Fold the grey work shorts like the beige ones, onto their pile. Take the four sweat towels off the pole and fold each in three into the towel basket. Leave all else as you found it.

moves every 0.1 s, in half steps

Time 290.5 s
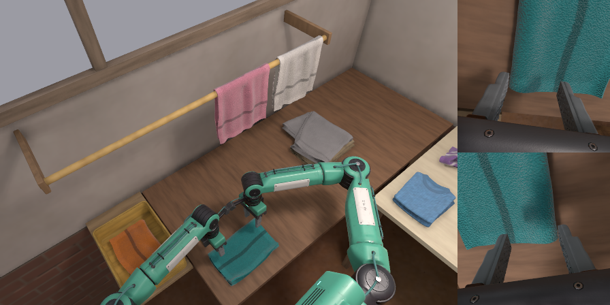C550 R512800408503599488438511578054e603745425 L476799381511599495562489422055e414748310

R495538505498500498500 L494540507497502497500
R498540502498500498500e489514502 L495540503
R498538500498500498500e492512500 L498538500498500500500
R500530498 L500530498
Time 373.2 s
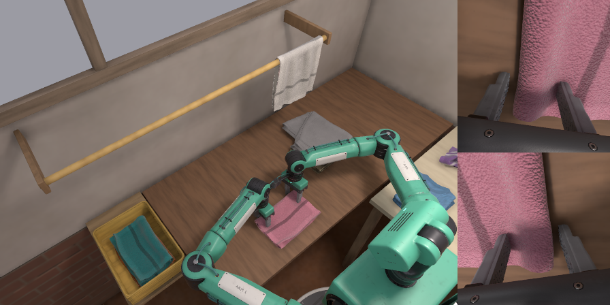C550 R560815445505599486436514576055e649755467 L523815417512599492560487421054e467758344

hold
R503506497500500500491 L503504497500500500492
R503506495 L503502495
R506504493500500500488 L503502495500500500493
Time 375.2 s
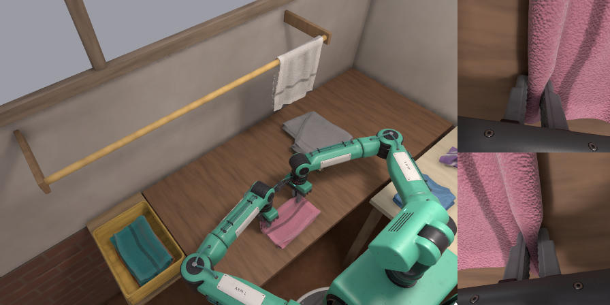C550 R563815440504599486436514576010e651755467 L527815413513599493560487421015e466759342

L501506496
hold
hold
R505494495 L502494492502498500500
R506478493500500500500 L504478491
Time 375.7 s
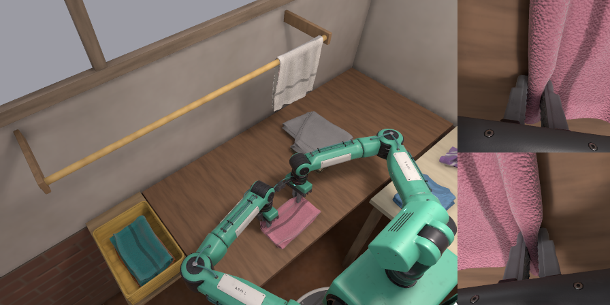C550 R563814440504599486436513576009e652755467 L527814413513599493560487421014e466758342

R508460493502502502500 L509460488502498500500
R508444493 L509446486503498503500
R506438491502502502500 L509438488505498503500
R506436489503504503500 L506438489504498501500
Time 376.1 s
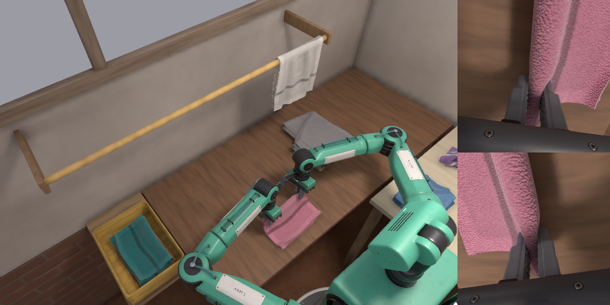C550 R564804439502599487437512577009e654750468 L529804411511599496561490422013e465754341

R506436491503504503500 L502436490504500501500
R504436491503504503500e502464498 L500438492503502503500
R504434491503504503500 L499434494503504503500e498460498
R506430489503506503500e502468498 L497432493503504503500
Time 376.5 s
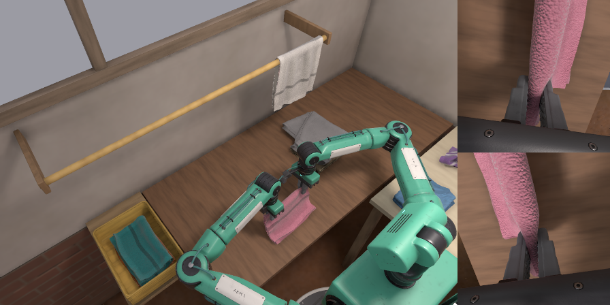C550 R565791437500599490439508579009e655743467 L529791409510599499560493421013e464747340

R504426489503506503500e498470498 L497426495503504503500
R504432489503506503500 L497432493503506503500
R503432488503506503500 L495432495503506503500
R501432486504506501500 L495434493503506503500
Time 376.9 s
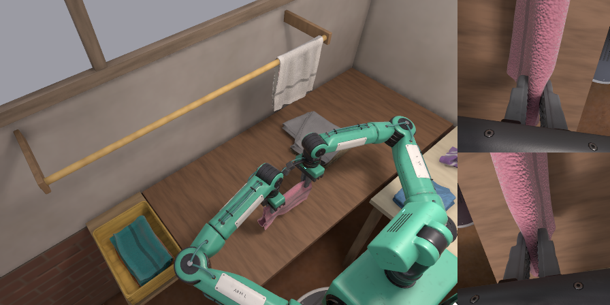C550 R566776435497600492443505582009e655736467 L528776409508600501557496418013e465739339

R501438486504506501500 L495440493503504503500e504462499
R499446487503506503500 L495446493503506503500
R497456485503510503500 L493456494502510502500
R495462485504514501500 L491464494502514502500
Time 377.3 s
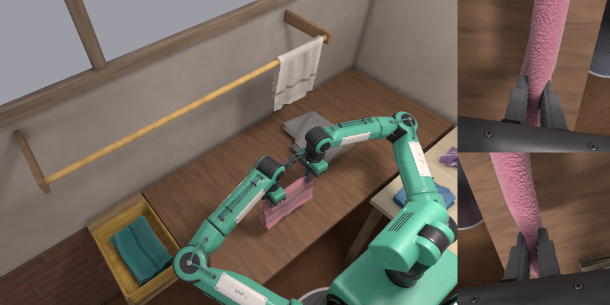C550 R566765432495600495447502585009e654730466 L527764408507600503553499415013e465732338

R492464482502520500500 L486466499502518500500
R489468477500524500500 L479468502500524500500e500480492
R485470472500526500500 L472472508500526500500e501468488
R482472470500528500500 L465472511500526500500e500476490
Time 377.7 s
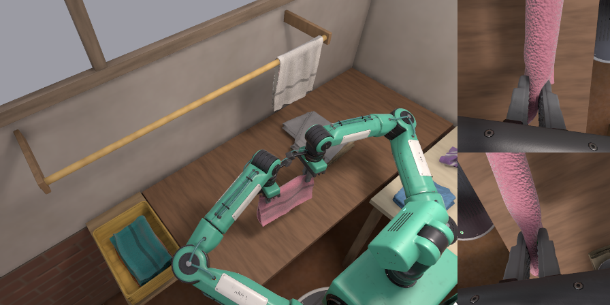C550 R563758428495600496461501592009e650724465 L523758408507600502538499408011e465727337

R478476469500528500500 L460476514502526500495e501490496
R476482468500526500500 L460480516502526500495e501486494
R476486468500526500500 L459486518500526502495e502480492
R474490468500528500500 L460488516500526502500e503484497
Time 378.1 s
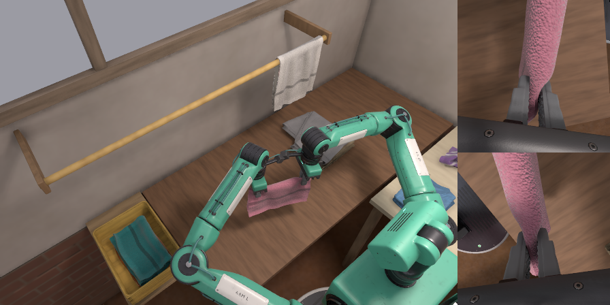C550 R558754422494600498480501598009e643719463 L514754412507600501520500402009e465724335

R472494469500528500500 L462494516502526500495
R469496473500528502500 L462498516502526500495
R467498474500526500500 L464500517500526500500
R464500476500526500500 L464498517500526500500e503496505
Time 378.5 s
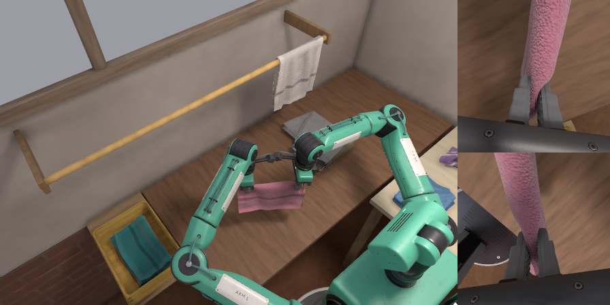C550 R551753416494600499500501600009e635715460 L506753416507600500500500400009e465724335

R460498477502528500500 L462498516502526502500e504482499
R456498476502528500500 L461498518502528502500e505486503
R452498477500526500500 L461498518500528500500e506500511
R451500479500526502500 L461498520500526500500e505506513
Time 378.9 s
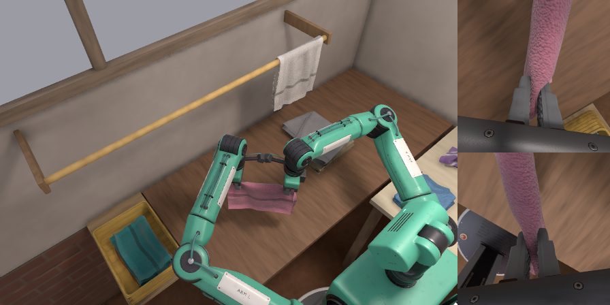C550 R542753412495600501519500598009e624712456 L497753420507600498480500402008e466722336

R461498483500522502500 L468500518502520500500
R472498488500516502500 L477498511502516500500
R485498493500508500500 L491496504
R497498497500504500500 L500496502
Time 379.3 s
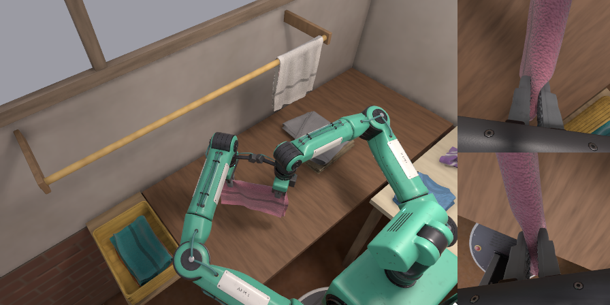C550 R535754409494600501531500595009e618710454 L491754422507600498469500405008e466723337

hold
hold
hold
hold
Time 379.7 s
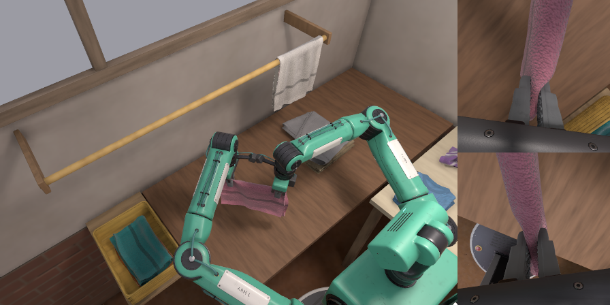C550 R535753409494600501531501595009e618710454 L491754423507600498469500405008e466723337

R504498499
L504496499
hold
L502496498500502500500
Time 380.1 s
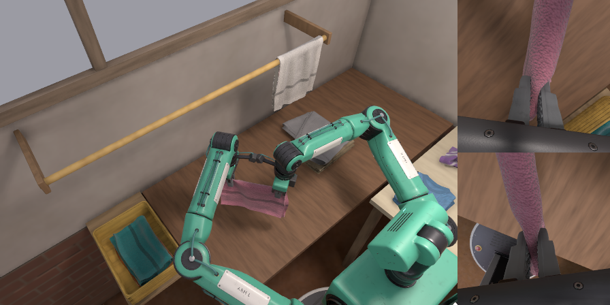C550 R535753409494600501531501595009e618710454 L492753423507600498469500405008e466723337

L502498498
hold
hold
hold
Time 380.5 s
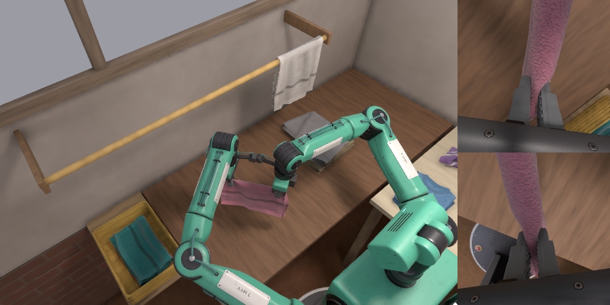C550 R535753409494600501531501595009e618710454 L492753423507600498469500405008e466723337

hold
hold
hold
hold
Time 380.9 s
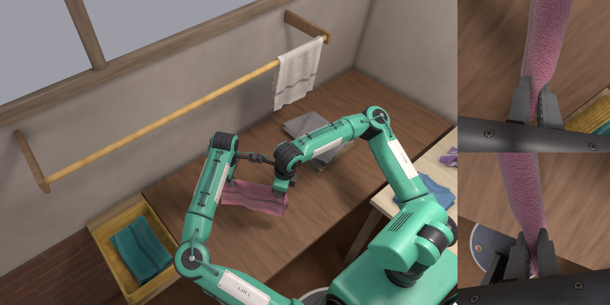C550 R535753409494600501531501595009e618710454 L492753423507600498469500405008e466723337

hold
hold
hold
hold
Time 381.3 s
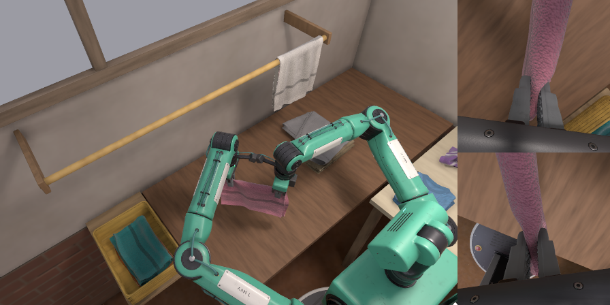C550 R535753409494600501531501595009e618710454 L492753423507600498469500405008e466723337

B500503500
B500510499
B500521498
B500532497
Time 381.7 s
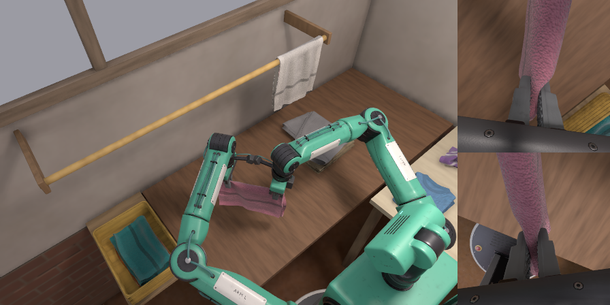C550 R531753406494600501531501595009e615710451 L488753420507600497468500405008e463723335

B501542496
B501549495
B501557495
B501563494
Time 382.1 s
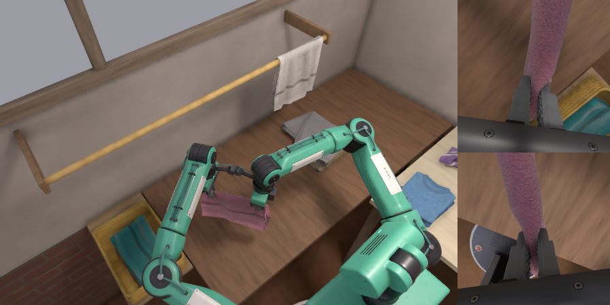C550 R514753395494600501533501595009e601710439 L471753409507600497467500406008e447723325

B501566494
B501569494
B501569494
B501568494
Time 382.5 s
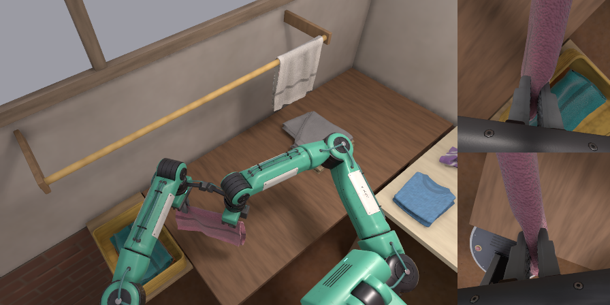C550 R492753379494600501534501594009e579710423 L449753394507600497465500406008e424723312

B500565494
L500498498 B500559494
B501554495
B501545496
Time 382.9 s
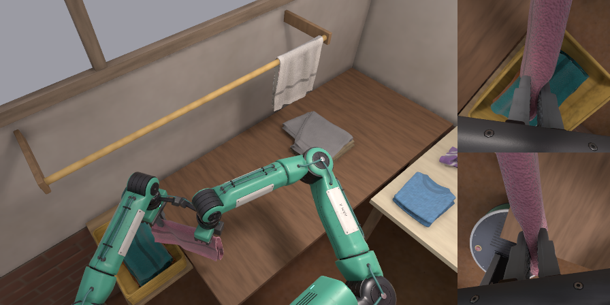C550 R472753366494600502536500593009e560710408 L430753382507600498464500407008e403723300

B500536497
B500526498
B500516498
B501508499
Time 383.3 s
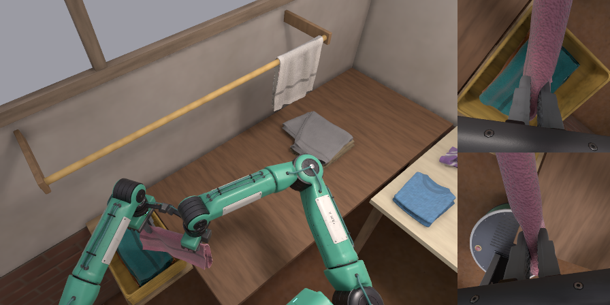C550 R465753361495600502536500593009e552710402 L423753378507600497463500407008e393723294

B502509498
B504519494
B507532490
B510543487
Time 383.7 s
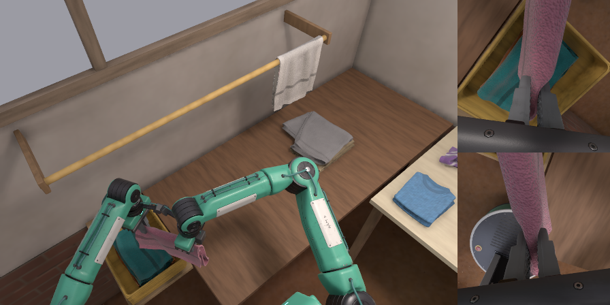C550 R458753360494600502538501592009e546710398 L416753377506600497461500408008e386723294

B512551485
B513558482
B514562481
B515564480
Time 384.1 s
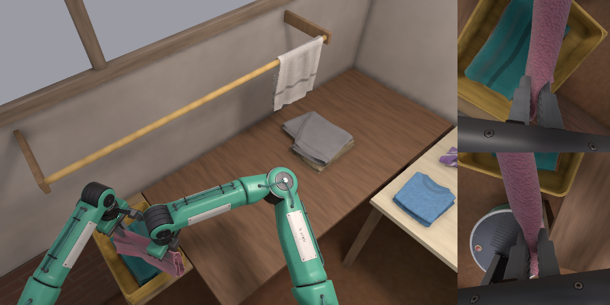C550 R439753355494600502543501590009e530710389 L398753374507600497457500410008e365723293

B514562481
B513559483
B511552485
B509542487
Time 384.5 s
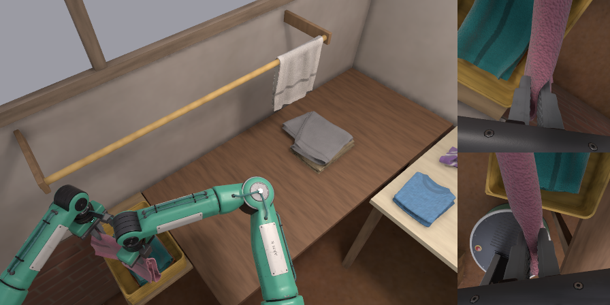C550 R420754351495600502548500588009e512710381 L380754372507600497452500412008e342723293

B507531490
B505519494
hold
hold
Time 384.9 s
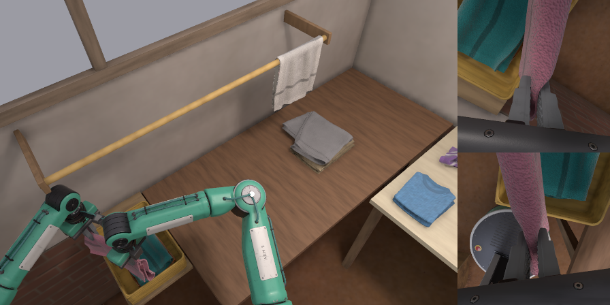C550 R415754351495600502549500587009e506710378 L376753373507600496451500413008e335723294

hold
hold
hold
hold
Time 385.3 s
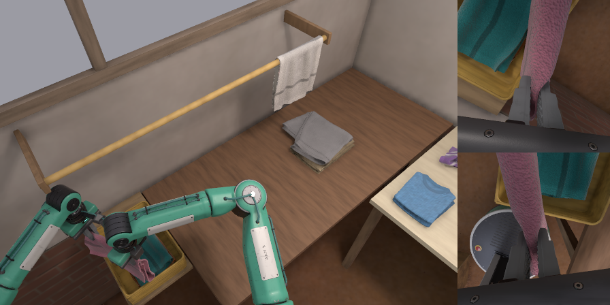C550 R415753351495600502549500587009e506710378 L376753373507600496451500413008e334723294

hold
hold
hold
hold
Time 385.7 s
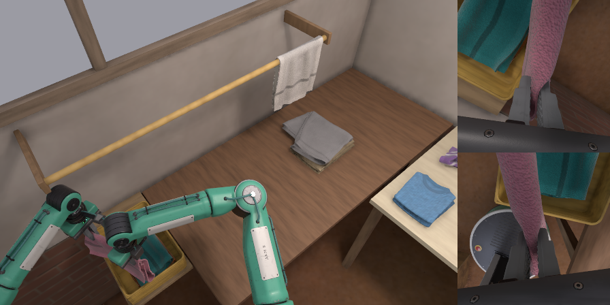C550 R416753351495600502549501587009e506710378 L376753373506600496451500413008e334723294

hold
hold
R493498503500506500500 L500498510500504500500
R485498505500510500500 L499498522500510500500
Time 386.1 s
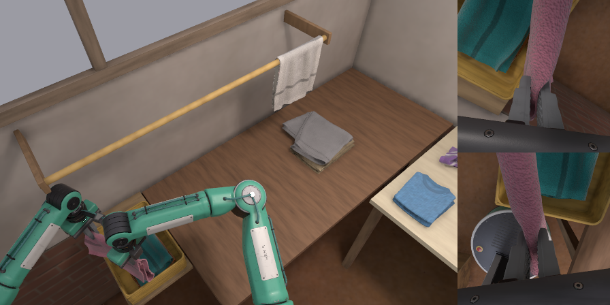C550 R415753351495600502551501586009e506710378 L376753374507600496449500414008e335723294

R473500511500516500500 L496500536500516500500
R466500513502520500500 L496500546502520500500
R466502513502520500500 L494502546502520500500
R469502510502520502500 L495502542502520500500
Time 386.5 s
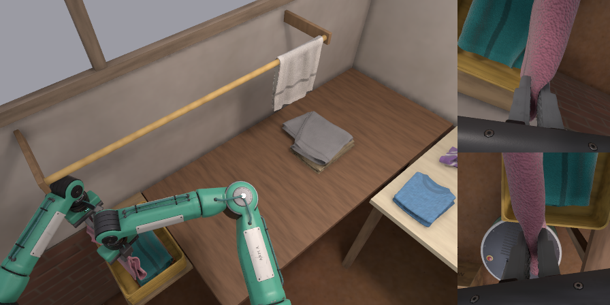C550 R407754354495600504562500579009e500710377 L374754384506600495438500422008e341723301

R472502508500522502500 L494502536502520502500
R474504507500522500500 L495502532502522502500
R478504506502522500500 L495504525502522500500
R481506502502522500500 L496506520500520500500
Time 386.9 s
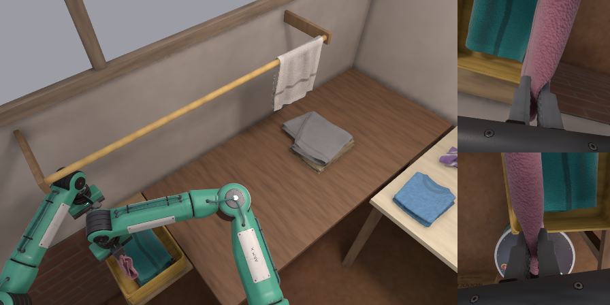C550 R402755356496600505573500568009e495710375 L372755390505600495427500432008e346724306

R486506499502520502500 L497506512500518500500e516500514
R491508496500516502500 L501508506502516500500
R493514494500510500500 L498514500502510500500
R491524492 L495524495
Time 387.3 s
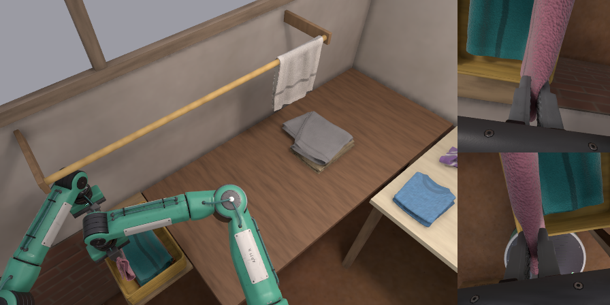C550 R399758355496600506579500561009e492710374 L372758392504600495421500439008e347725307

R491532492e489514502 L491532492
R493538492e491514502 L493538492
R497540493 L495540493
R499540496 L497538493
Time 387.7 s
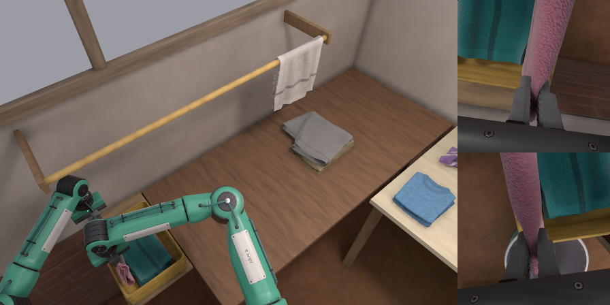C550 R398767354496600506579500561009e490713375 L370767390504600495421500439008e344729306

R502536498 L501536496
R506534501500502502500 L506534501
R513532507 L513532507498502502500
R518530510498500502500 L518530510e518512520
